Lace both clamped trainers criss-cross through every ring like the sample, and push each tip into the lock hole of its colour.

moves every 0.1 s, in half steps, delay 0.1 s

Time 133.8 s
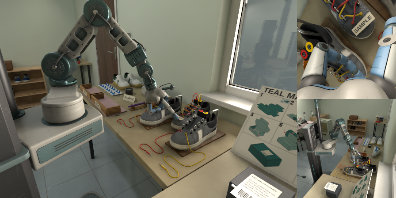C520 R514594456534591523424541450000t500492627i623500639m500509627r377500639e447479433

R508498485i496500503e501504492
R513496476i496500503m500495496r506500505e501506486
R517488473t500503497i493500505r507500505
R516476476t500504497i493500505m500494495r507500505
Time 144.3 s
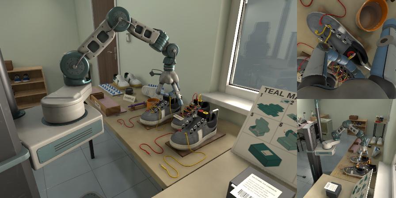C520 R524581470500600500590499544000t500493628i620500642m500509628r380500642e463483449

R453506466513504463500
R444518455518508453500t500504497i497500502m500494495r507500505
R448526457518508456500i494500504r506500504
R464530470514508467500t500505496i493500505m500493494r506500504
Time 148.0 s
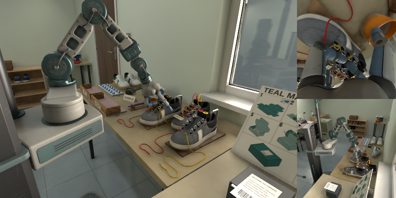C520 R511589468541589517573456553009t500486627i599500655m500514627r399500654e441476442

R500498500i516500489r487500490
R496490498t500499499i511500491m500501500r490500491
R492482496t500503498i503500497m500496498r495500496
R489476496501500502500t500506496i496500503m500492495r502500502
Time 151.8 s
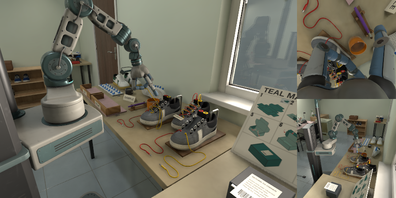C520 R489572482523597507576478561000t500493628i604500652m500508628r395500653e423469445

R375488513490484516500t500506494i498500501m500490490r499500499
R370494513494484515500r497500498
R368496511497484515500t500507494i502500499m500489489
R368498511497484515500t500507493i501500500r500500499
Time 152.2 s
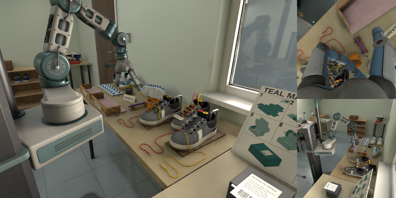C520 R463568485511599500571492570000t500493628i600500654m500508628r393500651e411466442

R375496513499486514500m500488488r500500499
R390494512499488511500t500508493i499500501r502500501
R408490512499490508500t500508492i498500501m500487487r506500504
R428486511r508500504
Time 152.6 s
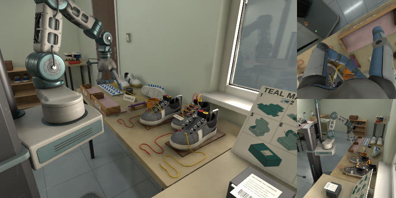C520 R436567487502600500563498577000t500493627i601500654m500508628r392500650e400464437

R447486511t500507493i498500501m500488488r506500503
R464488507t500505496i497500501m500492492r504500502
R478492505t500504497m500493494r505500502
R491496502r504500502
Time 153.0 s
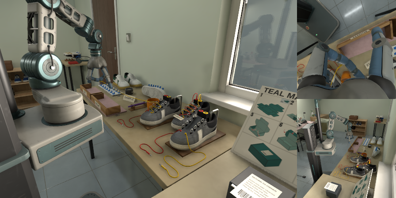C520 R424564489501600500562500579000t500493627i599500655m500508628r399500654e395463434

hold
hold
hold
hold
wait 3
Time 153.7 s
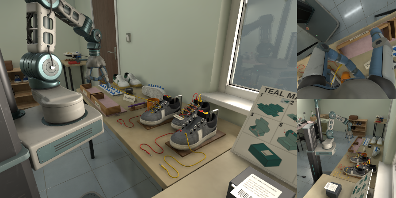C520 R423564490500600500562500579000t500493628i597500656m500508629r403500656e395463433

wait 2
R516498497
R535496492500502500500
R564496486500510500500e516504507
R584496479500522500500e526506512
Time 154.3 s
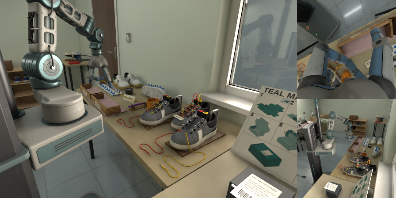C520 R428563489500600500563500578000t500493628i597500656m500508629r403500656e396463433

R593500477500548500500
R597504479500574500500
R593508480500594500500t500504496m500493493r499500500
R589508478499604498500t500505495m500491491
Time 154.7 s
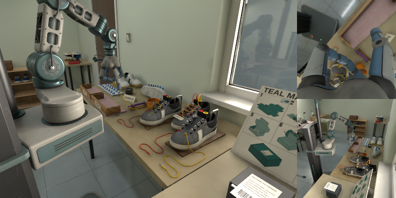C520 R448564484499600500589501545000t500493628i597500656m500508629r403500656e403464437

R589508478499606498500t500506494m500490490
R590510479500606500500t500507494m500489489
R590510479502606499500t500507493m500488488r499500499
R589510478500606497500t500508492m500487486
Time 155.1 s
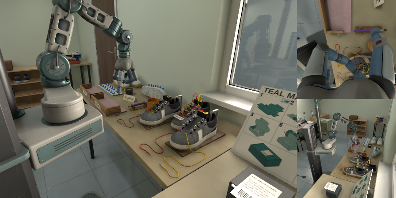C520 R467566479499600500595501468000t500493628i597500656m500508629r402500656e415466441

R587510479499606498500
R588510481500606500500r501500500e560522512
R590510479502606499500
R587510476500606497500
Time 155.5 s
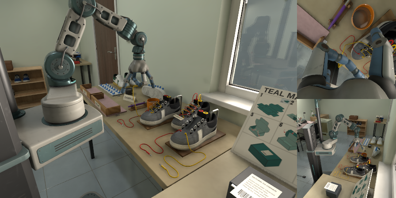C520 R486568475499600500544500410000t500493628i597500656m500508629r402500656e428469444

R587508479499606498500
R588510481500606500500
R588510481502604499500
R587512482500596497500
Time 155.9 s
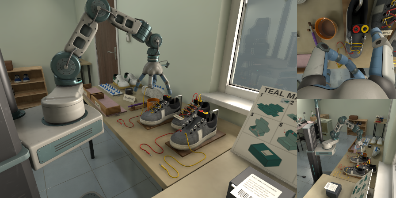C520 R505570470499600500467499406000t500493628i597500656m500508629r403500656e443474446

R578518490499574498500
R570524496500550500500
R557530502502524499500
R544532505500508497500e536532509
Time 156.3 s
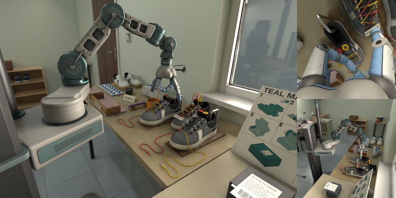C520 R521574468499600499426499433000t500493628i597500656m500508629r403500656e457479448

R525528505
R511524504t500507493m500488488
R504516502m500489489
R500508500t500505496i499500501m500492493r501500501
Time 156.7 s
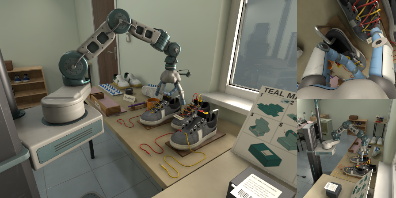C520 R526580469500600499425499434000t500493628i597500656m500508629r403500656e464485449

R499504498t500504497m500493494
hold
Ri501500499
Ri501500499r499500499
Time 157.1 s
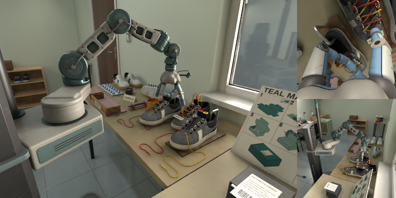C520 R526581469500600499425500433000t500493628i596500657m500508629r404500657e464485449

hold
Rt500503497i508500496m500495495r492500496
Rt500501499i517500490m500498498r485500492
Rt500494500i518500489m500505499r485500491
Rt500492500i517500488m500508499r486500490
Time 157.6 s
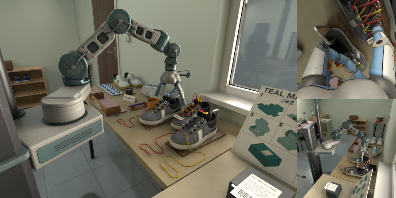C520 R526581469500600499425500433000t500493628i604500653m500508629r397500653e464485449

Rt500493500i512500491r486500490
Ri509500493r490500493
Ri505500496r493500495
Rr497500497
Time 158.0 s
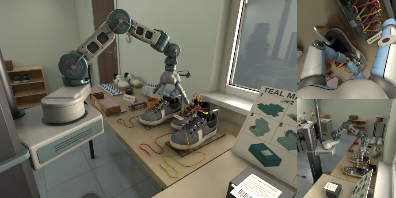C520 R526581469500600499425500433011t500485628i621500641m500515628r380500641e464485449

R500500503i501500499r498500498
R492500509
R484502516
R480502520
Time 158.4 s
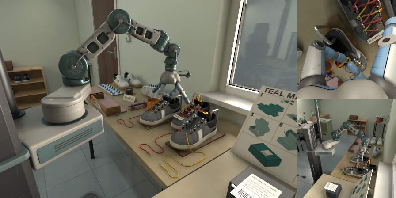C520 R525581470500600499425500434012t500485628i624500638m500516628r377500639e463485449

R481502518
R489502509
hold
R500500500
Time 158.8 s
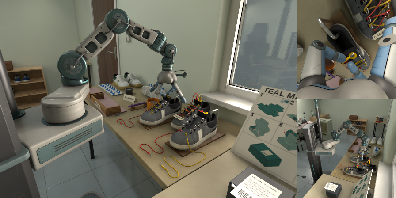C520 R522581473500600499425500433012t500485627i624500638m500516628r376500639e461484451

hold
Rt500499500
hold
hold
R498500501
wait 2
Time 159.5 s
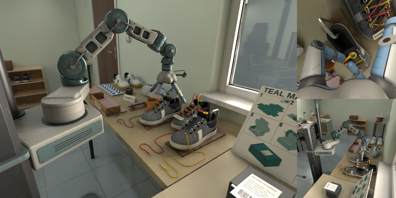C520 R522581474500600499425500433013t500484627i624500638m500516627r376500639e461484451

hold
Rt500505500m500495500
hold
Rt500505500m500495500
Rt500505500m500495500
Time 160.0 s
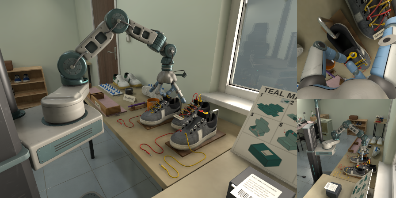C520 R522581474500600499425500433005t500488627i624500638m500512628r376500639e461484451

Rt500505500m500495500
Rt500501500m500499500
R500498500t500501498i498500502m500497497r501500501
R500492500i495500504r503500502
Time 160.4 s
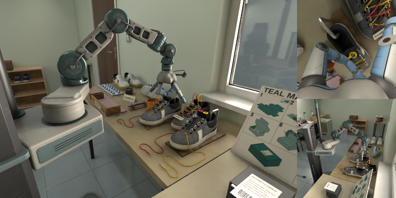C520 R522581474500600499425500433000t500491628i624500638m500509628r376500639e461484451

R495488497506498495500t500502498i494500505m500496497r504500503
R485486492515496487500i494500505r504500504
R472494485526496475500t500503498i495500504m500496497r506500505
R461504478539494465500i494500504r507500505
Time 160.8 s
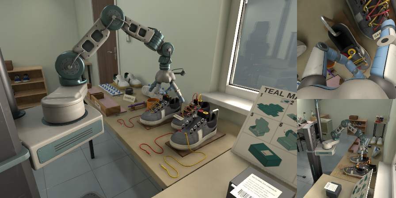C520 R520579473507600507427510432000t500491627i618500644m500508627r380500642e457481448

R458514478543492458500i493500505m500495496
R465518483544490456500t500504497i494500504r506500504
R481524490541490458500i495500503m500494495r506500504e477510441
R499530498533490465500i495500504m500494494
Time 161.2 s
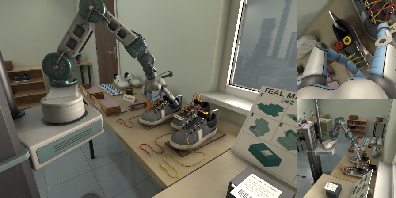C520 R513582470534586537441550437000t500492627i610500648m500508627r388500647e442475435

R508528501522492476500t500504496i495500503m500493494r506500504
R511520501509496489500t500505496i494500503m500493493r506500504
R506512500502498496500i496500502m500492493r506500504
Rt500505495i495500502m500492492r506500503
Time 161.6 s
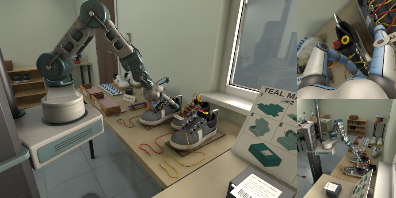C520 R514586470544575550452566442000t500492627i604500652m500508627r395500652e445480429

R500502500t500506495i496500502m500491492
Ri495500502
Ri497500502r503500501
hold
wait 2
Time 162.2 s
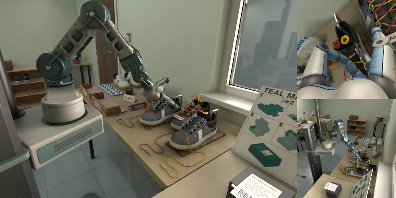C520 R514587470544575550452566442000t500492628i599500655m500508628r402500655e446481428

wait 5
R505500496503504500500
R510498494504510502500
R515498493507516505500
R516498491508520504500
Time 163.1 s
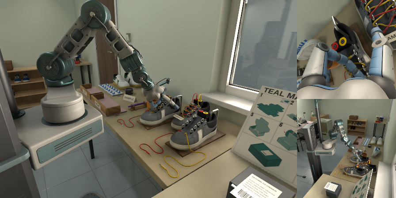C520 R516587469546574549449567446000t500492628i598500656m500508628r402500655e446481428

R515500490509526505500e514492507
R517500489511532507500
R515500490509530508500
R511498491507524505500
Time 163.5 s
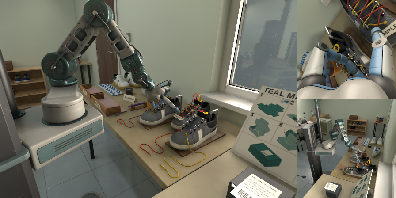C520 R520587467552573545437568463000t500492628i598500656m500508628r402500655e448480430

R506500495504514502500
hold
hold
hold
hold
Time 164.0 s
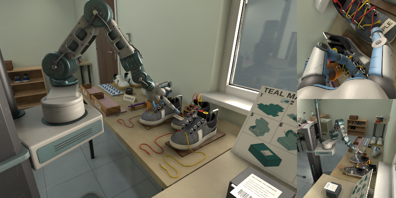C520 R521586466554573542433568470000t500492628i598500656m500508628r402500655e448479431

Rt500504495i502500499m500492492r498500499
Rt500499497i512500493m500499496r488500494
Rt500494499i521500486m500506499r483500490
Rt500492501m500509501r480500487
Rt500493502i513500491r484500488
Rt500497501i507500495
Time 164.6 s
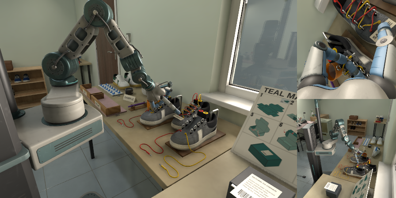C520 R521587466554573542433568470002t500489626i612500647m500510626r390500649e448479431

Ri505500496r494500495
Ri503500497
R497494500i502500498
R493484495
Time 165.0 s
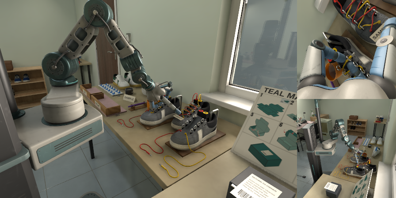C520 R521587466554573542433568470013t500484628i623500639m500516628r376500638e448479431

R491478492497500503500
R494476490494500505500
R500484487486498512500
R509496482477496519500
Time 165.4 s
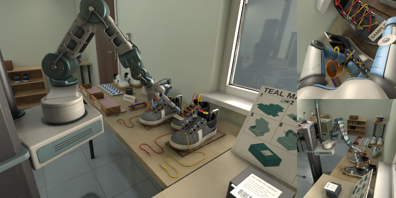C520 R519583465553574540432566469013t500484628i624500638m500516628r376500638e445476431

R514504483472496523500
R515510487475496521500
R513518494483498514500
R511526501
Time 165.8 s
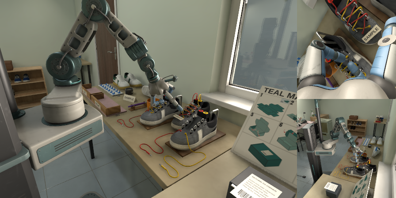C520 R521583461540587528424549457013t500484628i624500638m500516628r376500638e446474434

R509524505
R507516505
R504510505
hold
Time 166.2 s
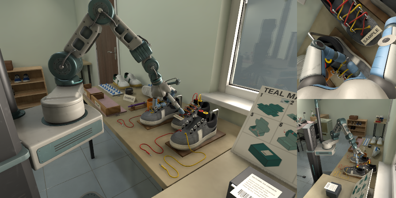C520 R523588461538589525423545455013t500484628i624500638m500516627r376500638e451477436

hold
hold
R500502503500500500500
hold
hold
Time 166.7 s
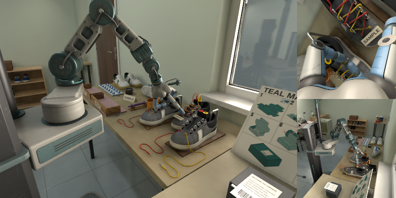C520 R523588461537589525423545455013t500484628i624500638m500516627r376500638e451477436

Rt500505500m500496501
hold
Rt500505500m500495501
Rt500505500m500495500
Rt500505500m500495500
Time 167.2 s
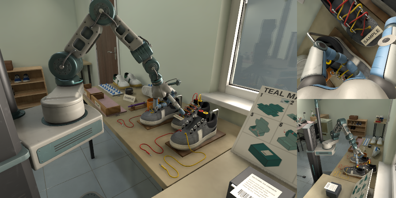C520 R523588461537589525423545454005t500489628i624500638m500513627r376500638e451477436

Rt500505500m500495500
R500500500t500501498m500498498
R503500495t500501498i497500503m500497497r502500502
R510500487t500503497i494500505m500495496r504500503
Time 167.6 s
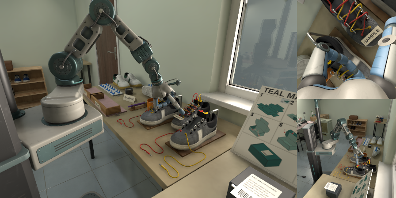C520 R523588461537589525423545454000t500493628i624500638m500509628r376500638e451477436

R515496477i493500506r505500504
R517488473t500504497i494500505r506500505
R516474476i493500505m500494495r507500505
R512460477500500503500t500504496i493500505r507500505
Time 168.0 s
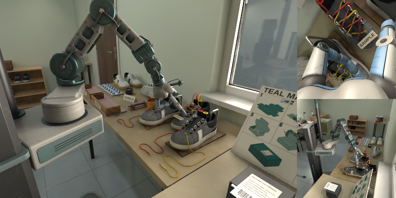C520 R526587457538589525423545455000t500493628i617500644m500508628r381500642e453477434

R508448475500500506500i493500505r507500505e480482488
R500440463496500514500i493500505r507500505e481486487
R491440442493500529500i493500505r507500505
R483446423490504537500t500505496i494500504m500493494r507500504
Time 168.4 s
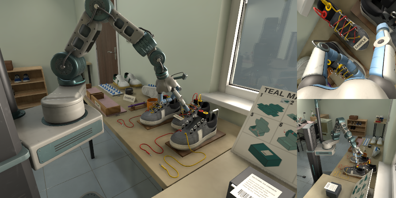C520 R527577451533591524421541454000t500493628i609500650m500508628r389500648e449474432

R478456409487506540500t500506495i497500502m500492493r507500504
R468470399487510534500t500506494i501500499m500491492r507500504
R463490387487516524500m500490491r506500503
R459504380486520517500t500507493r503500502
